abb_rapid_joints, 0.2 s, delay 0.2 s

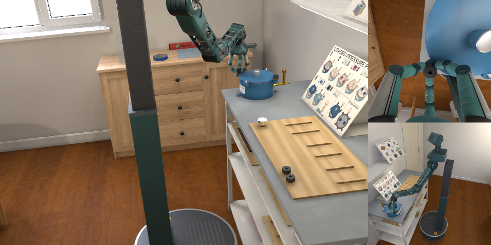R joints -52 35 70 11 -66 164, 407 454 119, 0 2 -100, -38 -92 -2, 25, tips 0 -19 151, 19 11 151, -19 11 152. Torso joints 796. Base. Camera -77 -1428 782, 8 89 -45, 99 -12 -8
MoveAbsJ [-52.1,35.4,70.1,11.2,-66.1,163.6], vmax, fine, tool0;
g_MoveTo 24.8;
Set_thumb [0.0,-18.8,150.6];
Set_index [19.0,11.0,151.3];
Set_middle [-18.6,10.7,151.7];
Set_torso [795.6];
Set_base [0.0,0.0,0.0];

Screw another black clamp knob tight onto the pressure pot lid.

MoveAbsJ [-52.2,35.4,70.1,10.7,-65.9,164.4], vmax, fine, tool0;
g_MoveTo 30.3;
Set_thumb [0.0,-22.3,150.9];
Set_index [21.9,12.5,151.6];
Set_middle [-21.0,12.5,152.1];
